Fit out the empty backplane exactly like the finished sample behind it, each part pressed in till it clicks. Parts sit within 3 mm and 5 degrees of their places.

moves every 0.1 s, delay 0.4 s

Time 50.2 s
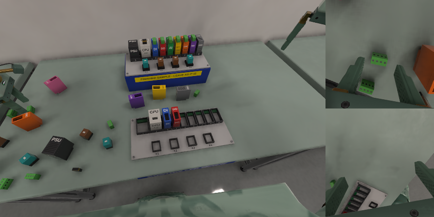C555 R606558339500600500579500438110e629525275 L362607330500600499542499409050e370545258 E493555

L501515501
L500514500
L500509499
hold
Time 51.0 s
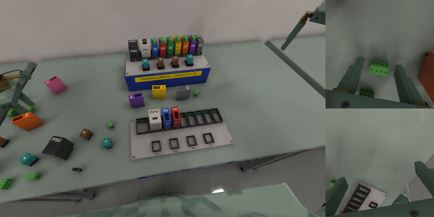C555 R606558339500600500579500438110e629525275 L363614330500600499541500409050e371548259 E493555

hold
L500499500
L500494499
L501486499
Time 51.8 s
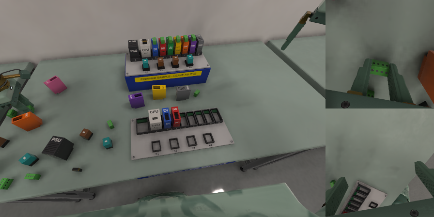C555 R606558339500600500579500438110e629525275 L363612330500600500541500409027e371548259 E493555

L545470495499503500500
L551480494499503499500
L555490493499503499500e502492505
L557496493499503499500
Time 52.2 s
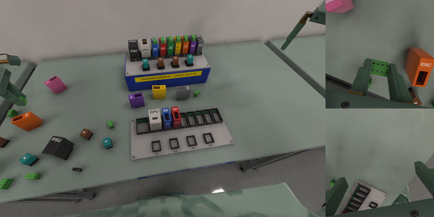C555 R606558339500600500579500438110e629525275 L369596330499600501540501408027e370543257 E493555

L557498493499503499500
L558499493500503499500
L558500493500503499500
L558500493500503499500
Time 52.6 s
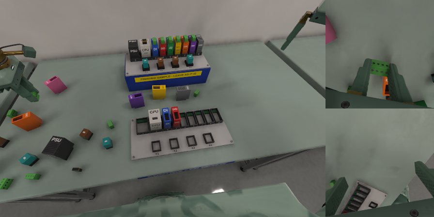C555 R606558339500600500579500438110e629525275 L390589327499600500536501407027e369539257 E493555

L558499493499503499500
L557499493499503499500
L556500493500503500500
L556499493500503500500
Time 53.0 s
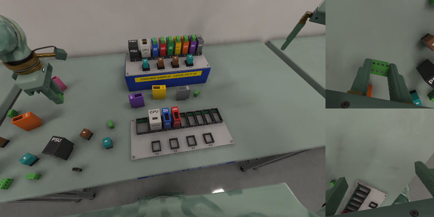C555 R606558339500600500579500438110e629525275 L414589325500600500532501405027e372538264 E493555

L556499493500503499500
L556499493500503499500
L556500493500503499500
L556499493500503499500
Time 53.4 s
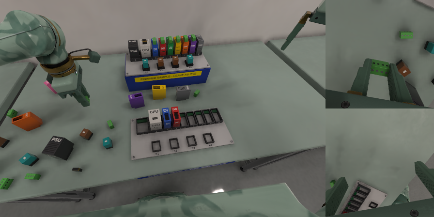C555 R606558339500600500579500438110e629525275 L438589322499600500528500404027e380536275 E493555

L556499493500503499500
L556499493500503500500
L556499493501503500500
L556499494501503499500
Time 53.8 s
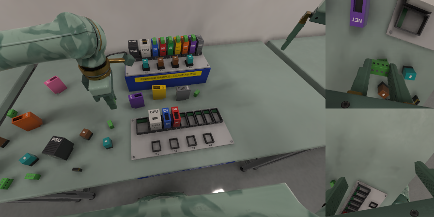C555 R606558339500600500579500438110e629525275 L462589319500600500524500403027e394534288 E493555

L556500494500503499500
L555500493500503499500
L552502494501503499500e547505507
L544505495501502499500
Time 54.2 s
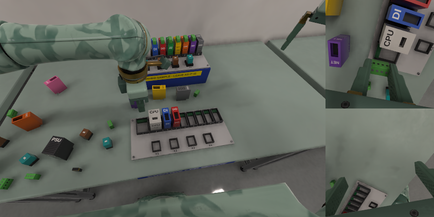C555 R606558339500600500579500438110e629525275 L485589316499600500520500402027e413532298 E493555

L526508497500501499500
L509509499
L500506500
hold
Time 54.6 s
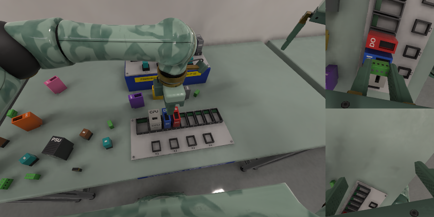C555 R606558339500600500579500438110e629525275 L508590314499600500516500401027e434532303 E493555

hold
hold
L500503500500501501500
L501506500501501501500
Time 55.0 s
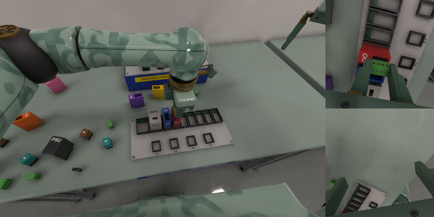C555 R606558339500600500579500438110e629525275 L512593314500600500516500401027e441535303 E493555

L501507499
L500507499
L500507499
L500508500
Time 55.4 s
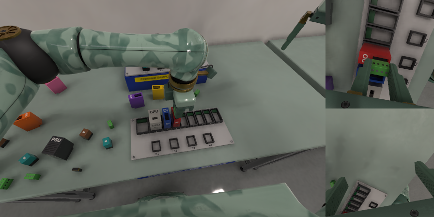C555 R606558339500600500579500438110e629525275 L512594314499600500515500401027e441535303 E493555

L500509500
L500509500
hold
hold
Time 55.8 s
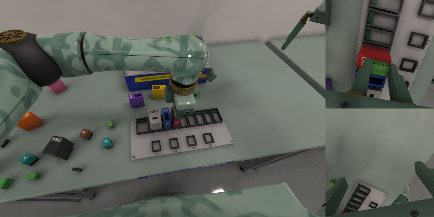C555 R606558339500600500579500438110e629525275 L513596314499600501515501401027e442536303 E493555

L499502500
L499499500
L500498500
hold
hold
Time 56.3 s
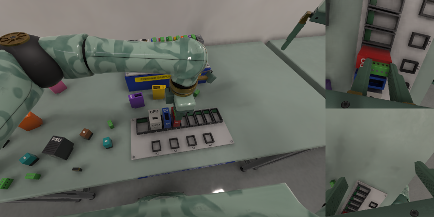C555 R606558339500600500579500438110e629525275 L513597314499600501515501401027e442537303 E493555

hold
L500499499500500500513
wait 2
L500499500
L500498500
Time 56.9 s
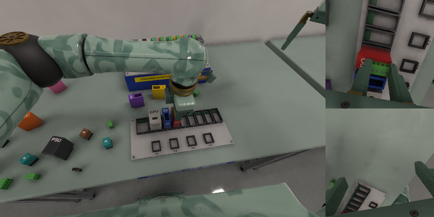C555 R606558339500600500579500438110e629525275 L512597314499600500515501401027e442537303 E493555

L500493500
L498487499
L492478500
L483472501
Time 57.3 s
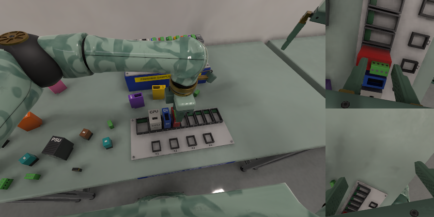C555 R606558339500600500579500438110e629525275 L513596314499600500515501401040e442537303 E493555

L466478502500499500500
L451490503
L444498504e447502491
L443501504499499501505e448507488
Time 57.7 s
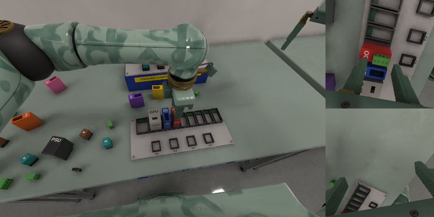C555 R606558339500600500579500438110e629525275 L510590314499600501515501401040e440533303 E493555

L443503504
L443504504500499501500
L443504504500499500500
L442504503
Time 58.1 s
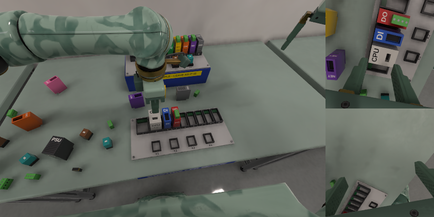C555 R606558339500600500579500438110e629525275 L491586315500600501516501401040e423529301 E493555

L442504503499499501500
L443504504500499501505
L443504503500499501500
L442504503500499501500
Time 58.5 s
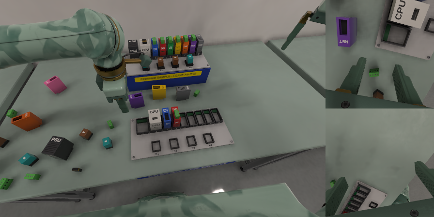C555 R606558339500600500579500438110e629525275 L467587317500600501517501402045e401532293 E493555

L443504504
L443504504500498500500
L443504503
L444503503
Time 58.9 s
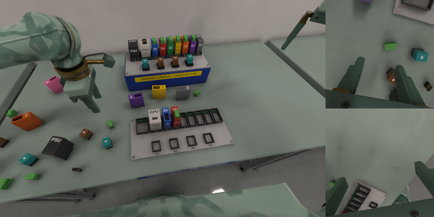C555 R606558339500600500579500438110e629525275 L443588318500600501518501402050e385535280 E493555

L444503504499499501500
L444503504
L443504504500499501500
L443504503
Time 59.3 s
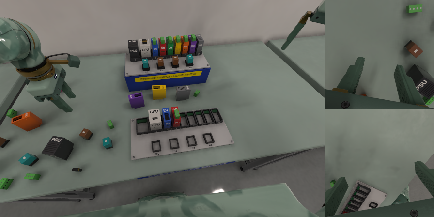C555 R606558339500600500579500438110e629525275 L419590320500600501520500402050e374537266 E493555

L443503503501499500500
L444503504
L444504504500499501500
L445505504500498501500
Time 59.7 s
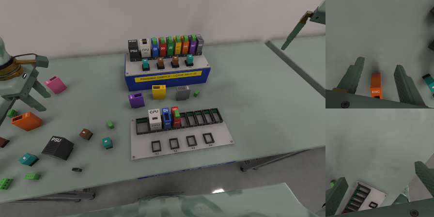C555 R606558339500600500579500438110e629525275 L395592322500600500521500402050e369539256 E493555

L446508504
L447513504
L453521503500499501500
L463528503
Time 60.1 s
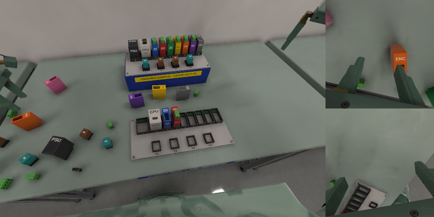C555 R606558339500600500579500438110e629525275 L371593324500600500523500403050e367540251 E493555

L478525502
L492517502
L500508501
hold
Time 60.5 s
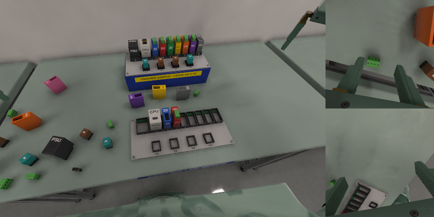C555 R606558339500600500579500438110e629525275 L350600325501600499524499403050e368543255 E493555

hold
L500500500
L500501500
L500506500
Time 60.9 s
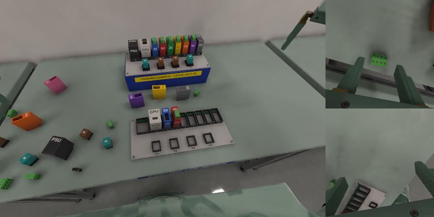C555 R606558339500600500579500438110e629525275 L346607325500600500524500403050e370546258 E493555

L500512501500499500500
L500515501
L500515500
L500509499
hold
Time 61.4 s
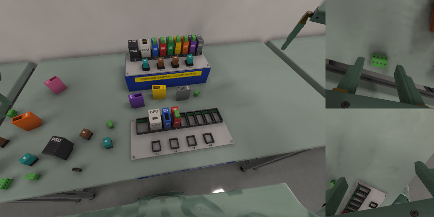C555 R606558339500600500579500438110e629525275 L346608326500600500524500403050e370547258 E493555

L500500500
L500500500500500500460
L500500499500500500460
L500500499500500500460
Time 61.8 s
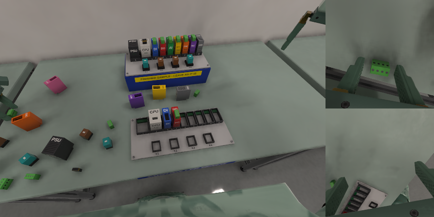C555 R606558339500600500579500438110e629525275 L346614326500600500525500403050e371549259 E493555

L500500499500500500490
L500499500500500500490
L500494500500500500490
L501486500
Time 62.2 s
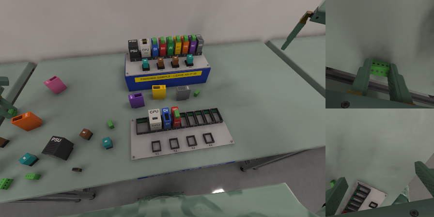C555 R606558339500600500579500438110e629525275 L346614326500600500525500403027e371549259 E493555

L503472499
L507460499
L519457498
L532460498e494481490
L543470496500501499500e494484489
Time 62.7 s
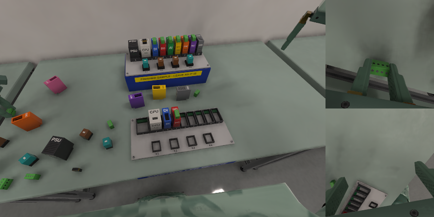C555 R606558339500600500579500438110e629525275 L346611326500600500525500403027e371548258 E493555

L550480495500501499500e496492491
L554489495e498496494
L555494495499501499500
L557498495499502499500
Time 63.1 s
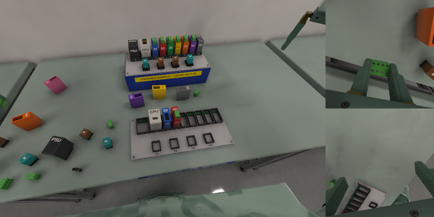C555 R606558339500600500579500438110e629525275 L354595325499600500525500403027e368541254 E493555

L557500495
L556500495500501499500
L556500494
L557500494499501499500
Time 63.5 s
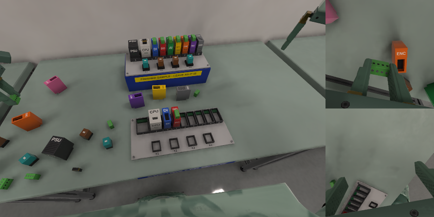C555 R606558339500600500579500438110e629525275 L375589323499600501524501403027e367539251 E493555

L557500495499501499500
L557499495500501499500
L556499495500501499500
L555500494
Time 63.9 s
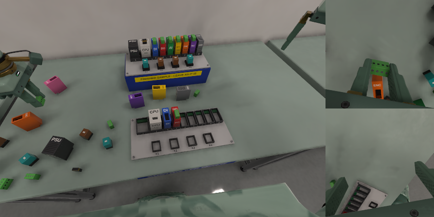C555 R606558339500600500579500438110e629525275 L399589321499600501522501403027e368538256 E493555

L556500495500502499500
L556499495
L556499495
L555499495500501500500
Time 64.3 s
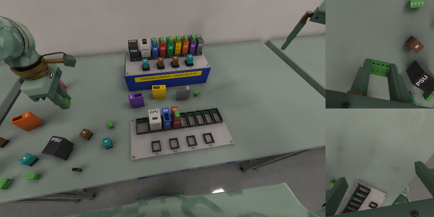C555 R606558339500600500579500438110e629525275 L422589319499600500521500402027e374538266 E493555

L555499494
L555499494500501499500
L555499495500501499500
L556500495500501499500
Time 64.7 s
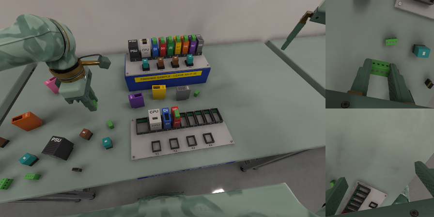C555 R606558339500600500579500438110e629525275 L446589317500600500519500402027e384536279 E493555

L556500495
L555499495500501499500
L554500495501502499500e548501515
L550503495e545505511
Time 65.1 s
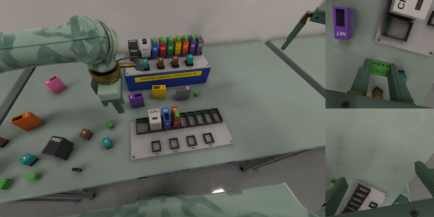C555 R606558339500600500579500438110e629525275 L469589315499600500518500402027e401534292 E493555

L542505496
L525508497
L508509499
L500506500
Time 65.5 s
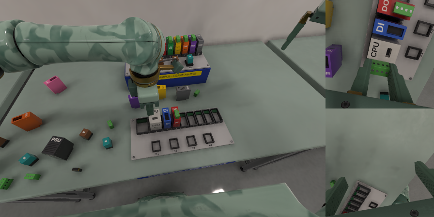C555 R606558339500600500579500438110e629525275 L492589313499600500516500401027e421532301 E493555

L499502500
hold
hold
hold
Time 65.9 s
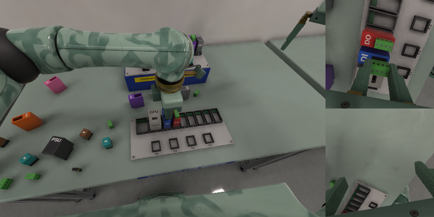C555 R606558339500600500579500438110e629525275 L504592312500600500516500401027e432535303 E493555

hold
L499500500
L498500500
hold
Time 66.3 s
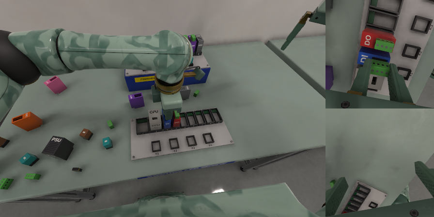C555 R606558339500600500579500438110e629525275 L504593312500600500516500401027e432535303 E493555

hold
L500499500
hold
L500501500
L501503499499500501500
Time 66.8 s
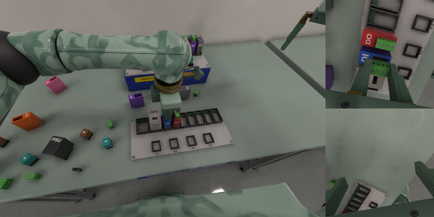C555 R606558339500600500579500438110e629525275 L503593312500600500516500401027e432535303 E493555

L501505499499500502500
L501507499
L500508499
L499507499
L499507499
L499508499
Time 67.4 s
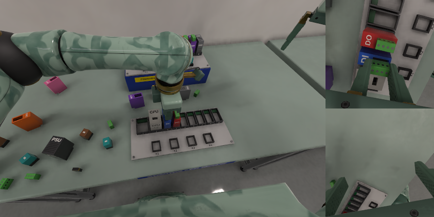C555 R606558339500600500579500438110e629525275 L504594312499600499516500401027e433536303 E493555

L499508499
hold
hold
hold
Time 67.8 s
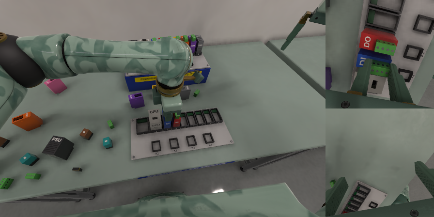C555 R606558340500600500579500438110e629525275 L504596313499600500516500401027e433537303 E493555

L499501500
L499498500
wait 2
L500498499501500500513
hold
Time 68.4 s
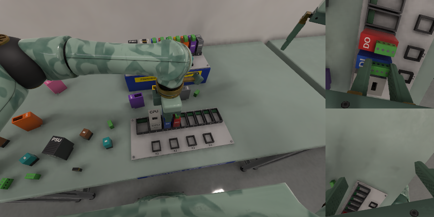C555 R606558340500600500579500438110e629525275 L504597312499600500516500401027e433538303 E493555

hold
hold
L499498500
L499489500
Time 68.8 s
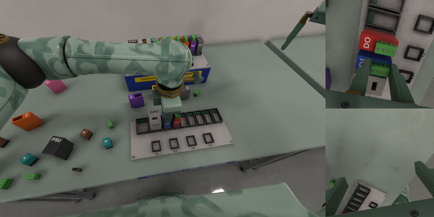C555 R606558339500600500579500438110e629525275 L504597312499600500516500401040e433538303 E493555

L500479500
L500475499
L500476499
L500484499
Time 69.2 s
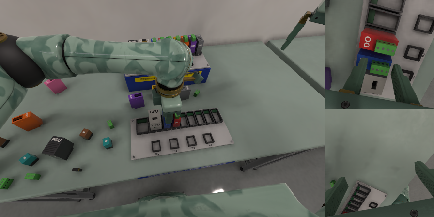C555 R606558339500600500579500438110e629525275 L504596312498600500516500401040e433537303 E493555

L500494500
hold
hold
hold
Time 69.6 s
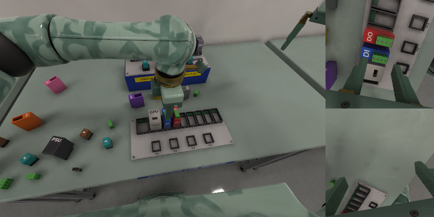C555 R606558339500600500579500438110e629525275 L504587312499600500516500401040e433530303 E493555

hold
L500500499
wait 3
B500495500
B499486499
B498476498
B497467497
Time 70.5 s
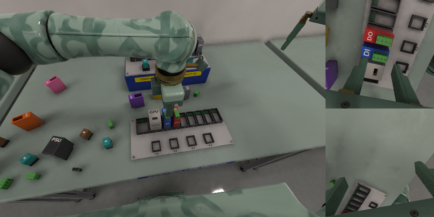C555 R606558339500600500579500438110e629525275 L504586312498600500516500401040e433529303 E493555

B497460497
B497457496
B497455496
B496455496
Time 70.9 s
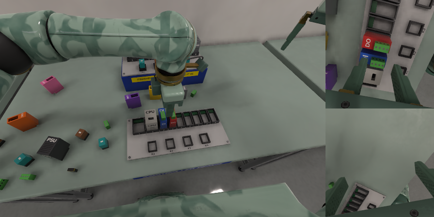C555 R606558339500600500579500438110e630525275 L504586312499600500516500401040e433529303 E493555

B496457497
B497463497
B498471497
B499481498
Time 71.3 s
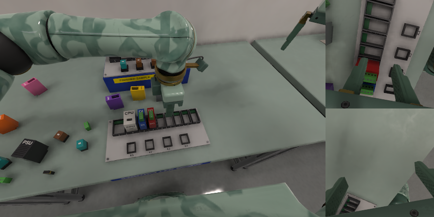C555 R606558339500600500579500438110e629525275 L504586312498600500516500401040e433529302 E493555

hold
hold
hold
hold
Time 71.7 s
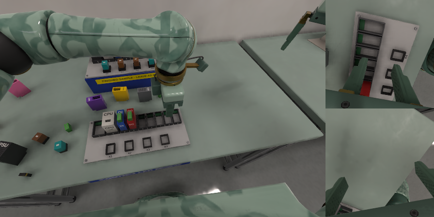C555 R606558340499600500579500438110e629525275 L504586312498600500516500401040e432529303 E493555

hold
hold
hold
hold
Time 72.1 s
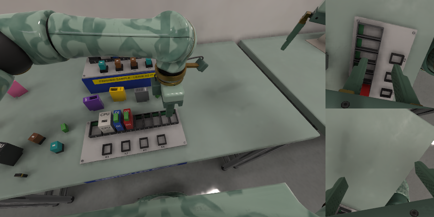C555 R606558339500600500579500438110e630525275 L504586312499600500516500401040e433529303 E493555

hold
E501500
E517495
E545487
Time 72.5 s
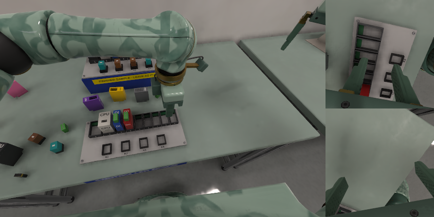C555 R606558339500600500579500438110e629525275 L504586312498600500516500401040e433529303 E493555

E577477
E596472
E595472
E571479
hold
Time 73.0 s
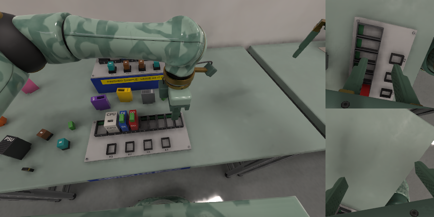C553 R616558328500600500572500431110e633525262 L512587311498600500506500400040e440530308 E499553

hold
hold
hold
hold
